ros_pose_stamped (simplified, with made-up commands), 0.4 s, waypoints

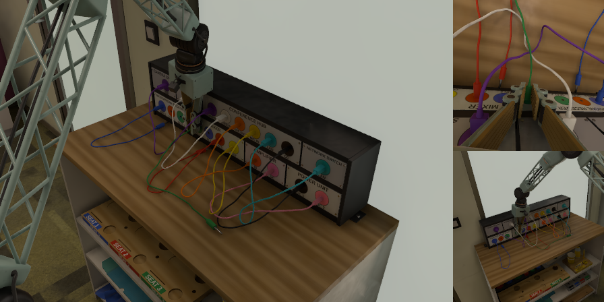R 454 -788 73, 17 -12 -98, 98 0 18, 13. Base. Camera -547 -4 817, 61 -57 -56, -69 -73 0
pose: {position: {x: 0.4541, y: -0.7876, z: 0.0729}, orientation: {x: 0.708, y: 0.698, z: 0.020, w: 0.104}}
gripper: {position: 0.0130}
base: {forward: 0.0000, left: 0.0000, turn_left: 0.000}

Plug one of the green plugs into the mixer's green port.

pose: {position: {x: 0.4537, y: -0.7865, z: 0.0729}, orientation: {x: 0.708, y: 0.698, z: 0.019, w: 0.105}}
gripper: {position: 0.0243}
base: {forward: 0.0000, left: 0.0003, turn_left: 0.001}
